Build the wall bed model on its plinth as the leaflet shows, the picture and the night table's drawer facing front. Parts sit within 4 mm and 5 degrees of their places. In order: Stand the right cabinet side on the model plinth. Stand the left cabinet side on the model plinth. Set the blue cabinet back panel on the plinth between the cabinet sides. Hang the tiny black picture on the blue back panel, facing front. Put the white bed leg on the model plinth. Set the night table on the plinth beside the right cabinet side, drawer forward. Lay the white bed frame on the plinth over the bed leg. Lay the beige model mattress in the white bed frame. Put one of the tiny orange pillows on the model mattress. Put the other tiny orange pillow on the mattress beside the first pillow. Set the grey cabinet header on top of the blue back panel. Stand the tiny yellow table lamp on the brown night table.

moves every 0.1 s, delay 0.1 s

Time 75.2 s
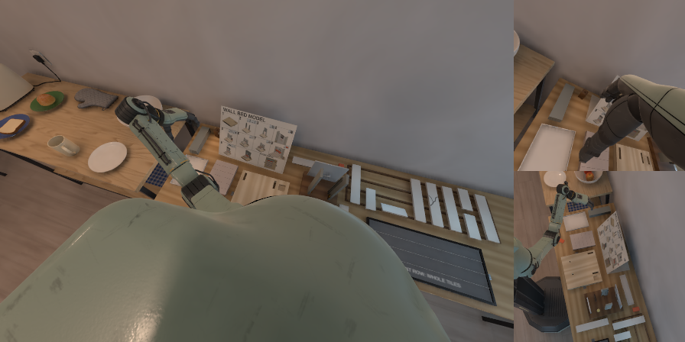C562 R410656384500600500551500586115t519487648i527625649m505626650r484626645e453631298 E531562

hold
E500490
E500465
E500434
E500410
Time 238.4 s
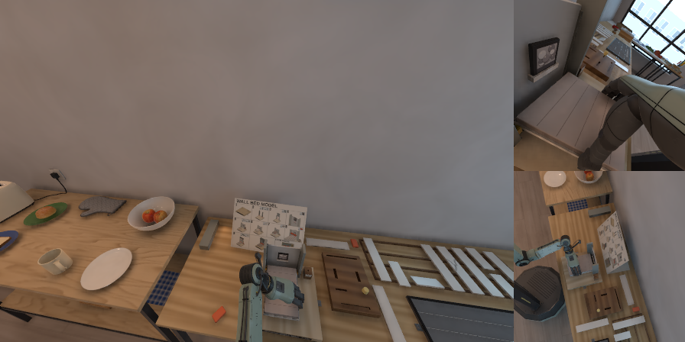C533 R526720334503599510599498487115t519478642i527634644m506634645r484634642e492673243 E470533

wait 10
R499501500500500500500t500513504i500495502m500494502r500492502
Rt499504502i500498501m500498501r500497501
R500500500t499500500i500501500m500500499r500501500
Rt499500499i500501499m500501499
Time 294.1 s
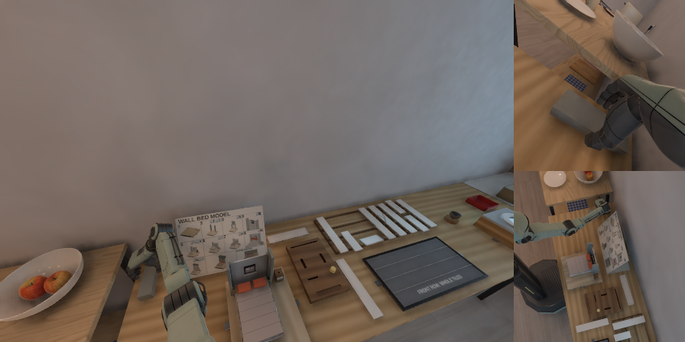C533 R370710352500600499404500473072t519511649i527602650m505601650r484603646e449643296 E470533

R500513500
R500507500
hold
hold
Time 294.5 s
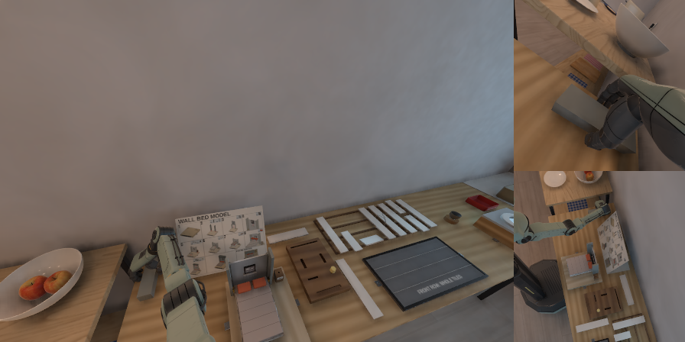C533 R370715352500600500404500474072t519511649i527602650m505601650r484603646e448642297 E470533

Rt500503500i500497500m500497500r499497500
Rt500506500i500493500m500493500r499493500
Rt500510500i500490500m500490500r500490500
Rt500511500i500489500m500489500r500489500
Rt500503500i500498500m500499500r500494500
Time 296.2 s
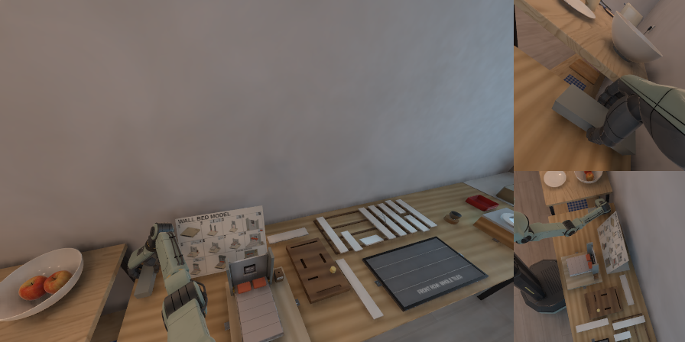C533 R370708352500600500404500474050t520521649i527591650m505591650r483590645e449643296 E470533

hold
hold
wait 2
R500497499
R500491499e500494499
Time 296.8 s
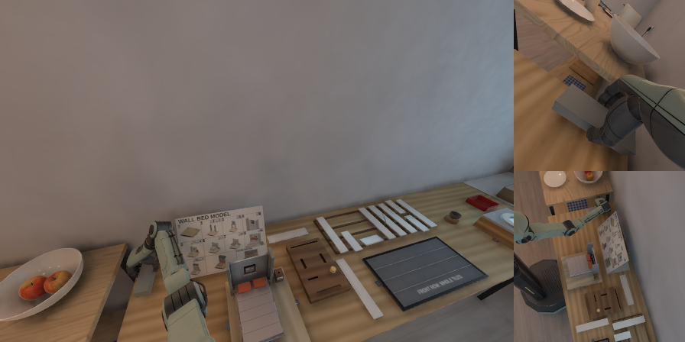C533 R370706352500600500404500474050t520521649i527591650m505591650r483590645e449643296 E470533

R501483500t499525495i500486497m501493498r501497500e500485499
R500477500e500480500
R500474500e500480499
R500477500e500481499
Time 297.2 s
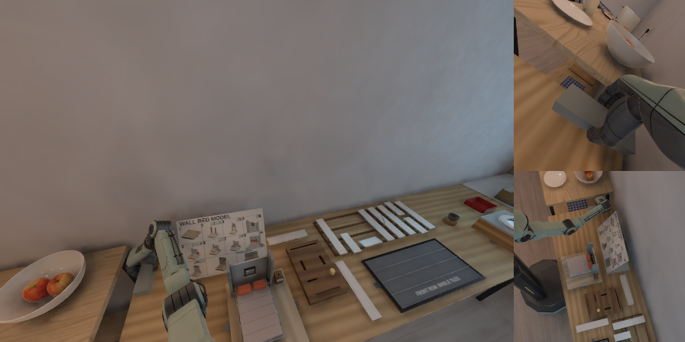C533 R370705352500600500404500474050t520521649i527590650m505591650r484591646e449644296 E470533

R500481500e500481500
R501482500e500481499
R500480500e500481499
R500481500e500481500
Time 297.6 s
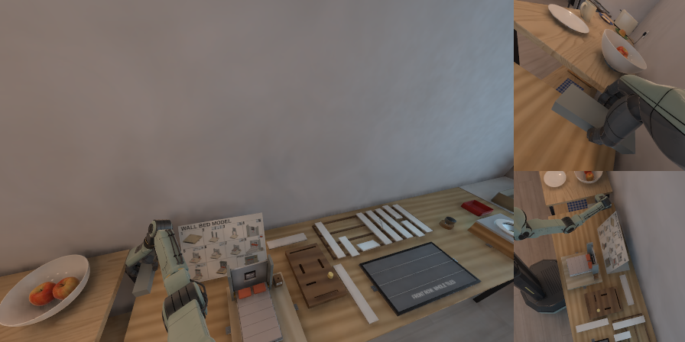C533 R370704352500600500404500474050t519521649i528590650m506591650r484591646e449642296 E470533

R500484500e500481500
R500490500e500484500
Re500492499
hold
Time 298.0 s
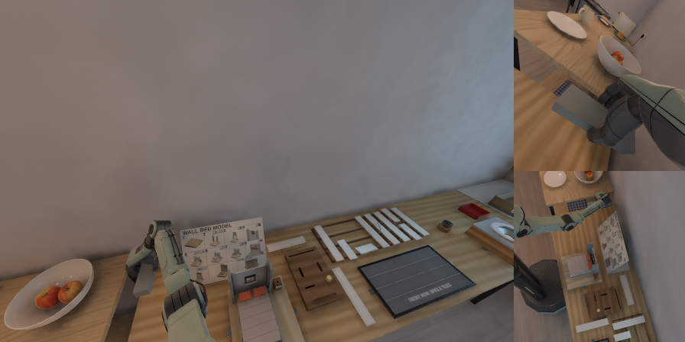C533 R370705352500600500404500474050t519521649i528590650m506591650r484591646e449643296 E470533

hold
hold
hold
R509493494500503500500
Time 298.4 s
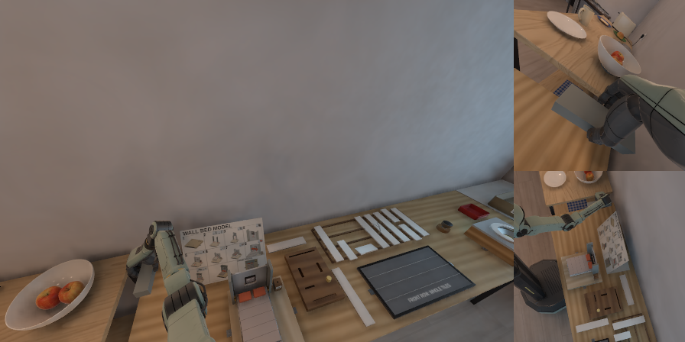C533 R370706352500600500404500474050t519521649i528590650m506591650r484591646e449643296 E470533

R518488489500506500500
R523485486500508500500
R525483485500509500500
R527483484500509500500
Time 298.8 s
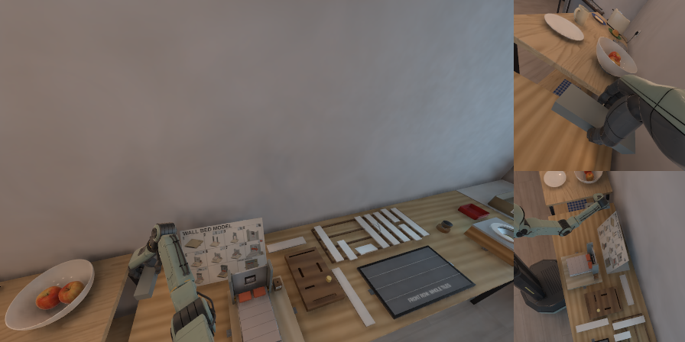C533 R378700347500600500401500483050t519521649i528590650m506591650r484591646e455652289 E470533

R528482482500510500500
R531480481499511500500
R534478479499512499500
R536477478500512499500t501526495r500495499
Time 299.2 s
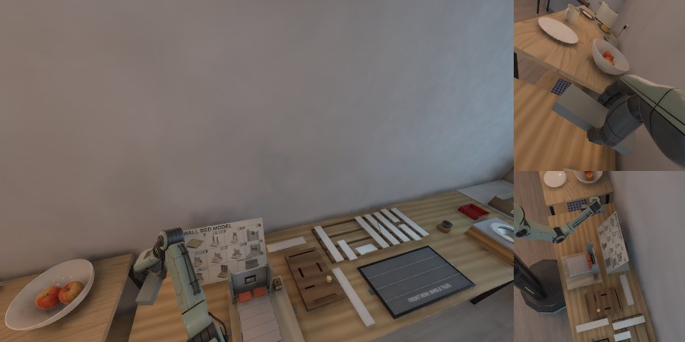C533 R391692339499600500400499499050t519521649i528590650m506591650r484591646e466662277 E470533

R538476476499513500500
R539475476499514500500
R539475477499514499500
R540476478499514499500
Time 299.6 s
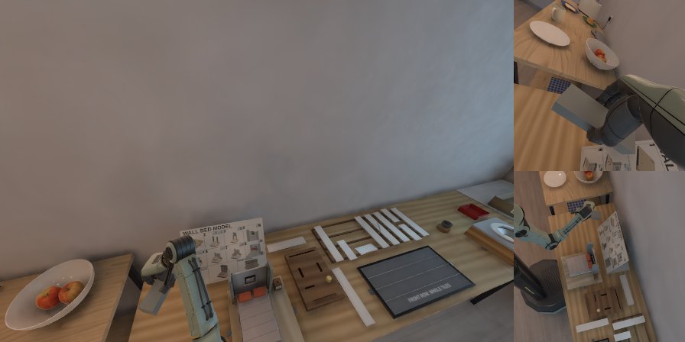C533 R408682328498600500402498520050t520521649i528590650m506591650r484590646e476668265 E470533

R541477480499514499500
R544479484499515499500
R546481488499516499500
R547483493499517499500
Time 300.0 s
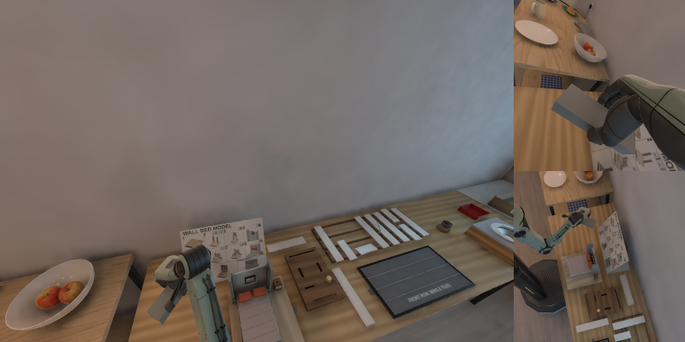C533 R424673321498600500408498539050t520521649i528590650m506591650r484590646e484672255 E470533

R547486498499518499500
R547490504500518499500
R547493509500518499500
R547496515499518499500
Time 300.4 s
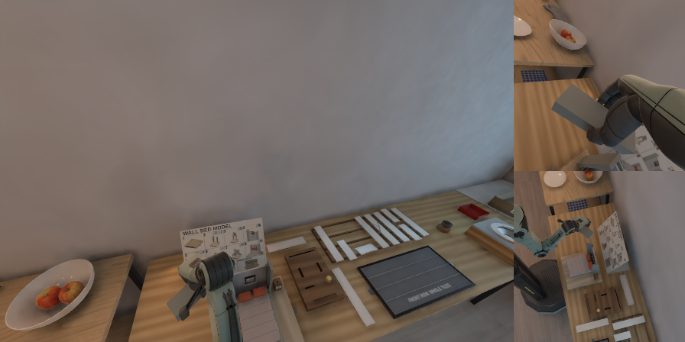C533 R447667320498600500423498564050t520521649i528590650m506591650r484590646e489673249 E470533

R546499519499517499500
R545501523500517499500
R545503526500518499500
R546504527500518499500
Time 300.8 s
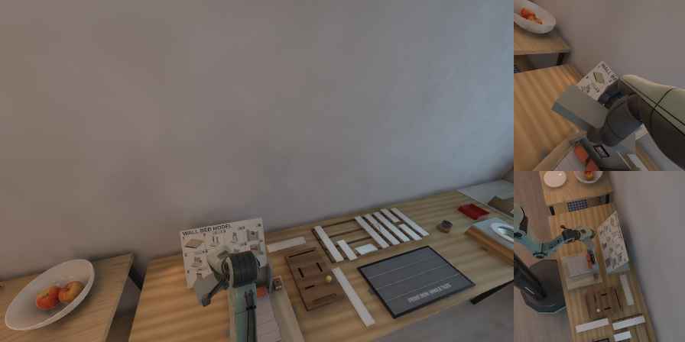C533 R467666329497600500443499582050t520521649i528590650m506591650r484590646e491673248 E470533

R544504526500517499500
R540504523500515499500
R532505519500512499500
R520510513501508499500
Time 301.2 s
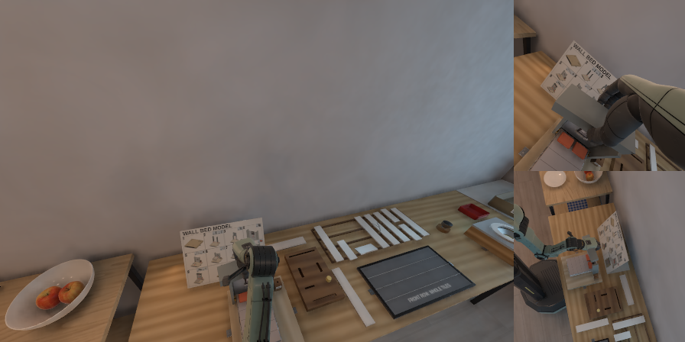C533 R485669339497600499465500593050t520521649i528590650m506591650r484590646e494672252 E470533

R510512506501504499500
R504508502
hold
hold
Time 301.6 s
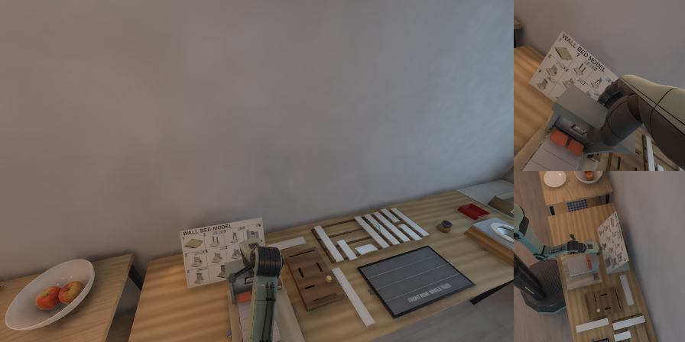C533 R489672341498600500470499595050t520521649i528590650m506591650r484590646e494673251 E470533

hold
R500501500500501499500
R500503500
R500505500
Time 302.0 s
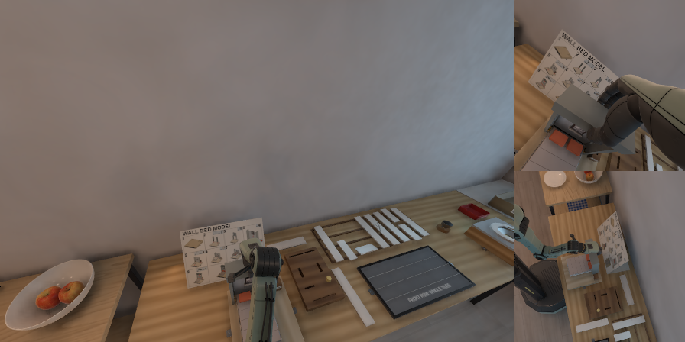C533 R489673341498600500470499595050t520521649i528590650m506591650r484590646e494673250 E470533

R500505500
R500505501
R500505501500501500500
R499505500500501499500
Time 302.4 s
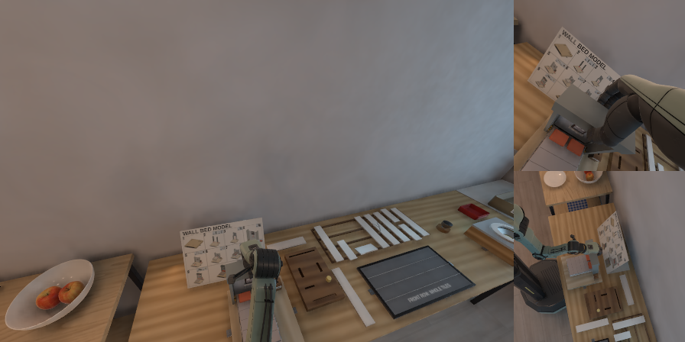C533 R489675342499600500471499596050t520521649i528590650m506591650r484590646e494673249 E470533

R499504500
R500504500
R500505500
R500505500
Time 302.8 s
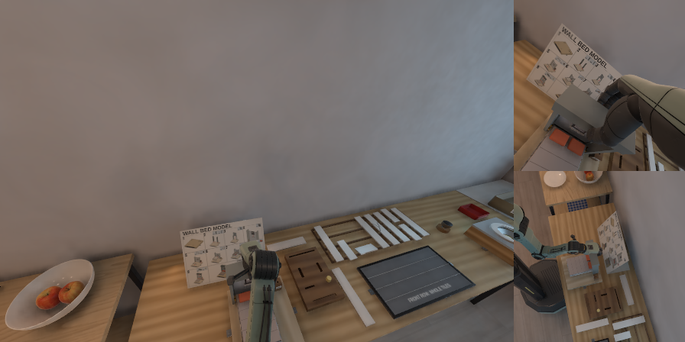C533 R489678342499600500471500596050t520521649i528590650m506591650r484590646e493673247 E470533

R500505500
R500505500
R500505500
R500505500t502526494i499486497m500493498
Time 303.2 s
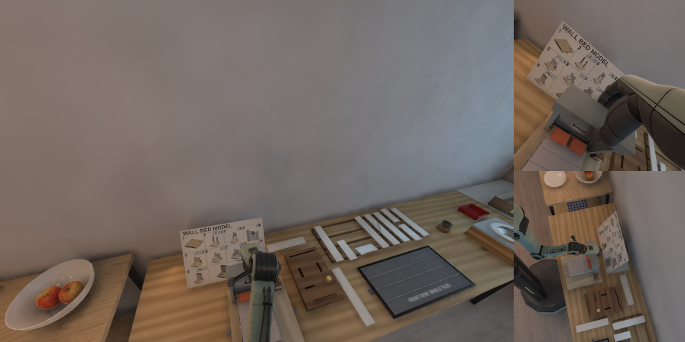C533 R489681342499600500471500596050t520521649i528590650m506591650r484590646e493673245 E470533

R500504500
R500503500
hold
hold
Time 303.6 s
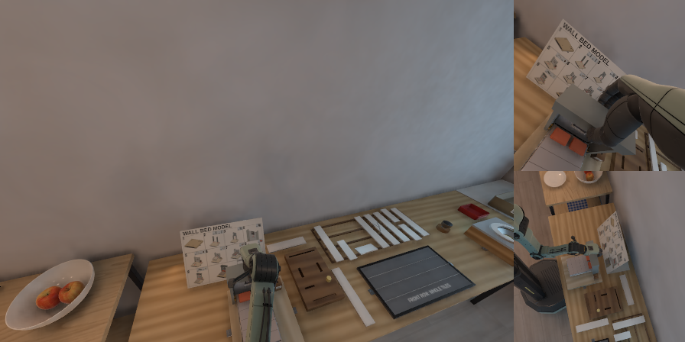C533 R489682342500600500471500596050t520521649i527590650m505590649r484590645e493673244 E470533

R500501500
Rt501519497i500489499m500494499r501497499
Rt500507500i500496500m500498500r500499500
Rt500499500i500501500m500501500r500501500
R500501500
Ri500501500m500501500r500501500
Rt500500499i500501500m500501500r500501500
R500500500t500498500i500503500m500503500r500503500
Rt500493500i500507500m500507500r500508500
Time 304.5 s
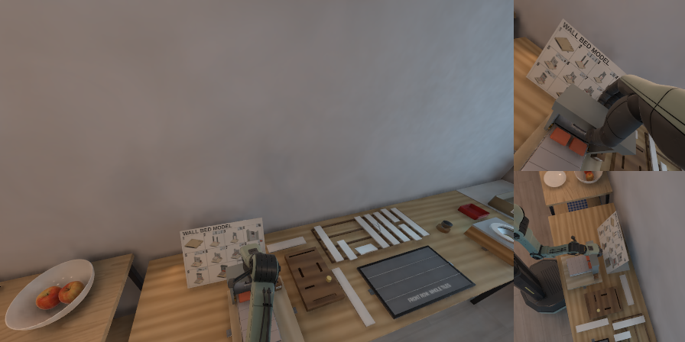C533 R489682342499600500471500596055t520519649i527592650m505592650r484591646e493673244 E470533

Rt500492500i500507500m500507500r500509500
Rt499495500
hold
Rm500501500
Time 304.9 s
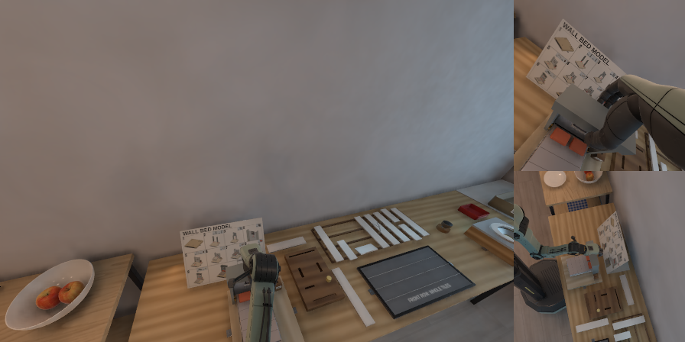C533 R489682342499600500471500596069t520512648i527600650m505599650r484600646e493673244 E470533

R500498500t500501500
R500489500
R500481500
R500479501
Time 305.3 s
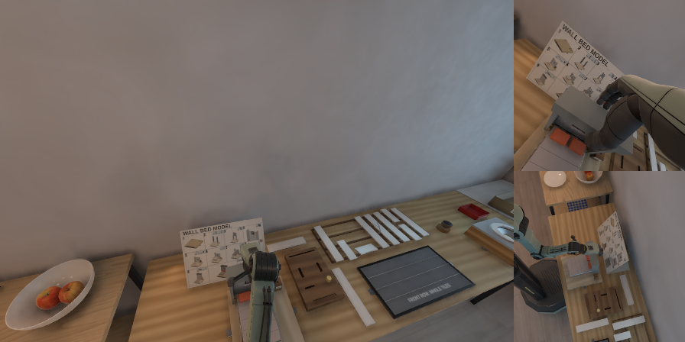C533 R489679342499600500472500596069t519512648i527600650m505600650r484601645e493673245 E470533

R500483500
R500491500
hold
R500500500
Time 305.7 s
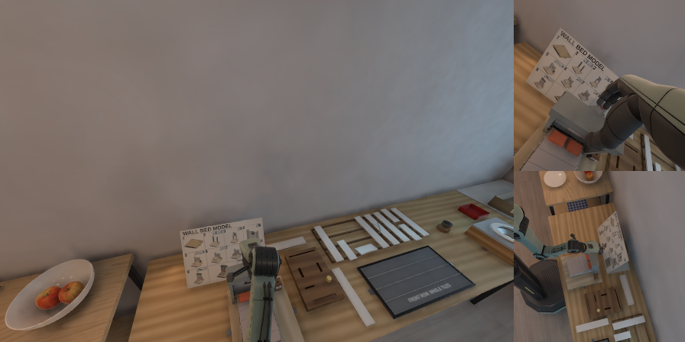C533 R489673342499600500471500596069t519512648i527600650m505600650r484601645e494673250 E470533

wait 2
Rt500497501i500504501m500502501r500498500
Rt500490501i501512501m501508501r500481494
Rt500481500i502516501m502517501r501456473
Rt500479498i503520498m503521499r502453451
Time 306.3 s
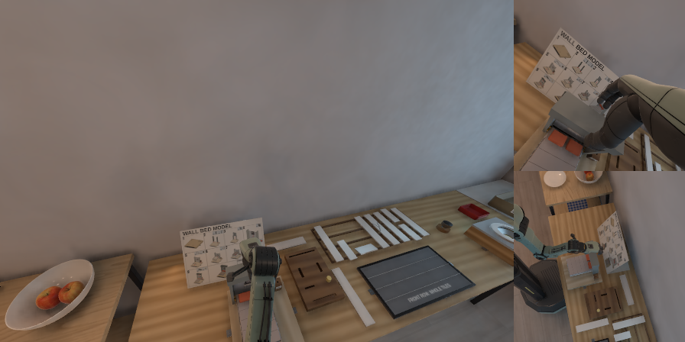C533 R489673342499600500471500596077t519508649i527605651m505603651r484596644e494673251 E470533

Rt500485498m502517499r503470443
hold
hold
Rr500500496
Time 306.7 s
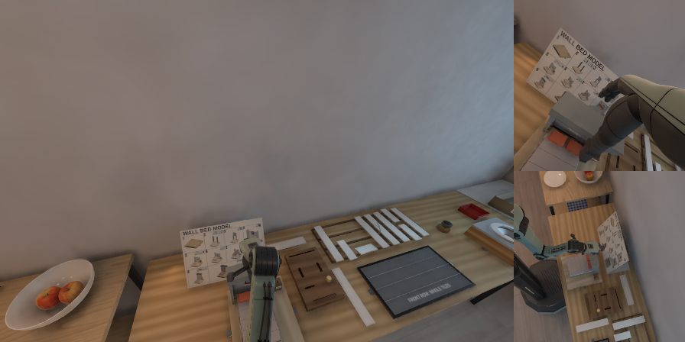C533 R489673342499600500471500596115t519487648i530625649m508624650r486549584e494673251 E470533

hold
R502499500t500502501i501495501m500499500
R515494500t500505501i501492501m500495500
R530489500500501500500t500508501i500489501m500492500
R543488500t500510501i500490500m500490500
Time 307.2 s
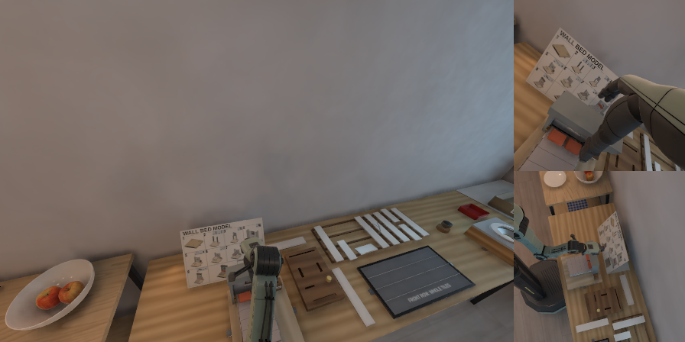C533 R492672342500600500471500596114t519489648i531620650m508624650r486549580e495672252 E470533

R550491501t500510501i500490500m500489500
R553497502501500500500t500507500i500490500m500489500
R552504503t500505499i500489500m500489500
R551511504500501499500t500503498i500489500m500489500
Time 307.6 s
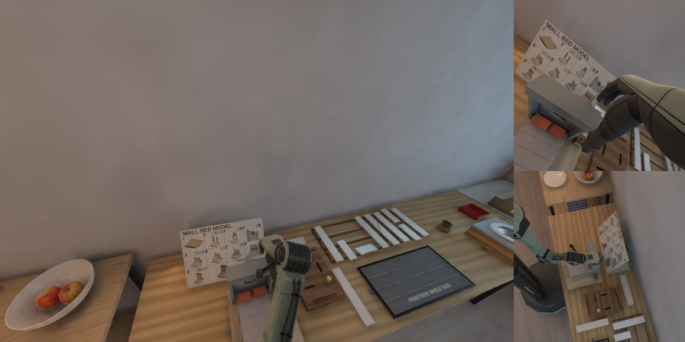C533 R510668342499600501472499596091t519500651i531608650m508612650r486549580e501671258 E470533

R550515505t500506499i500489500m500489500
R549520505t500508500i500489500m500489500
R547524505t500510500i500489500m500489500
R545527506t500511500i500495500m500489500
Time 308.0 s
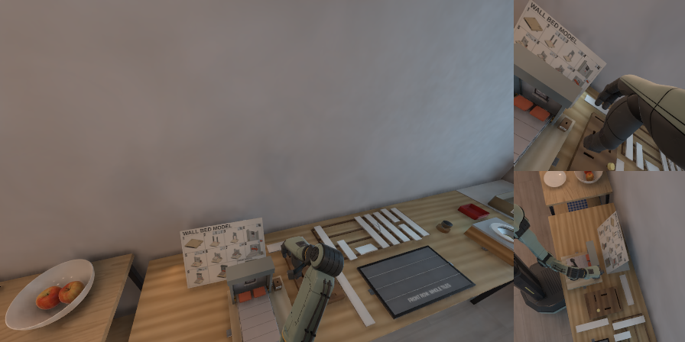C533 R533674344499600501473499596071t520506649i531595650m508598650r486549580e509669261 E470533

R543529507501501499500t500511500i500495500m500495500
R541531508t500511500m500495500
R540534508t500511500
R539535508501500499500t500504499i500496499m500495499r500500499
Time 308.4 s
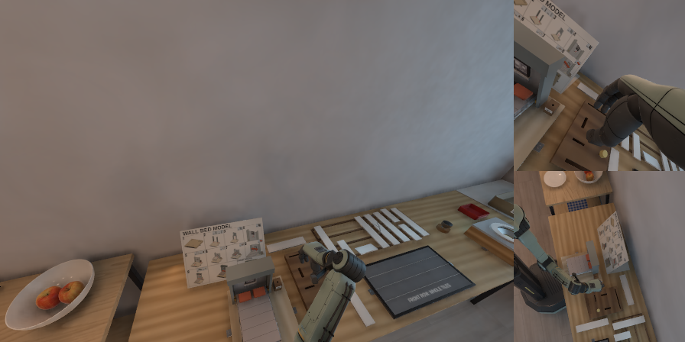C533 R555688348498600501473498596046t519521649i531585650m508587650r486549580e515668262 E470533

R538536508t500499500i500499500m500499500
R537536509501501499500t500501500
R537536509t500505500i500499500m500498500
R534534508t501515497i499494498m500494498r500500497
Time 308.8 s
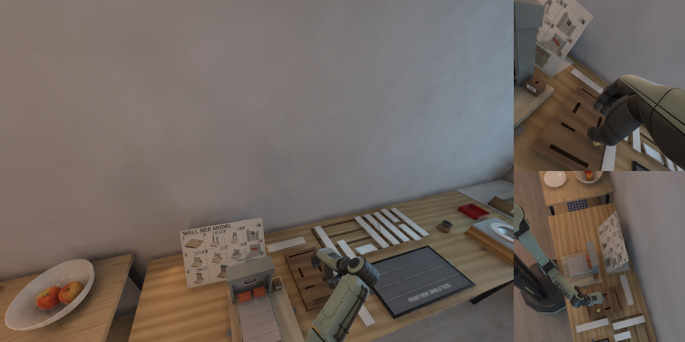C533 R572704351498600502474497596040t519524649i531583650m508584650r486549579e524664266 E470533

R530531507t500502500i500501500m500501500r500500501
R523524506501501499500r500500501
R517516504
R508508503
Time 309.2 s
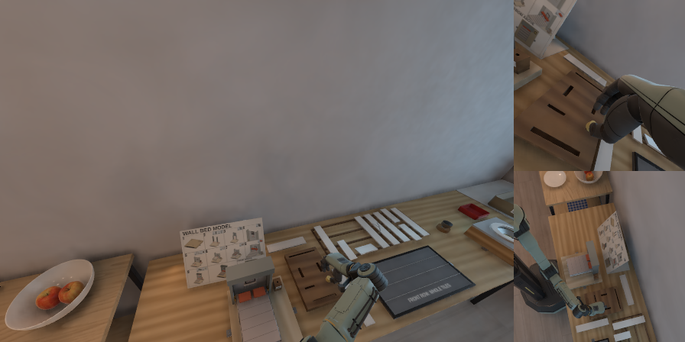C533 R586717354498600503474497597033t520531648i531583650m508583649r486548579e533659270 E470533

hold
Rt500499500
hold
hold
